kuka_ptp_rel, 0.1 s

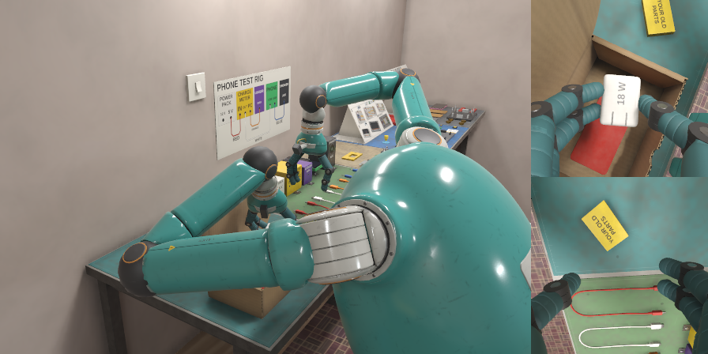R joints 132 95 -91 133 110 -85 64, 374 -256 171, 2 -1 -100, 100 -1 2, 75, tips 0 -47 145, 12 45 146, -12 45 146. L joints 88 42 -45 136 73 -90 127, 355 -29 131, 17 -46 -87, -93 -38 2, 31, tips 0 25 145, 12 -23 146, -12 -24 146. Torso joints 400. Base. Camera -161 790 630, 51 -78 -35, -84 -54 -1

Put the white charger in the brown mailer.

R: PTP_REL {A1 0.11, A2 0.13, A3 0.08, A4 -0.01, A5 0.09, A6 -0.11, A7 -0.08}
R: GRIP(74.8)
L: PTP_REL {A1 -2.47, A2 -0.76, A3 -1.12, A4 0.08, A5 -3.47, A6 0.19, A7 -1.12}
L: GRIP(16.5)
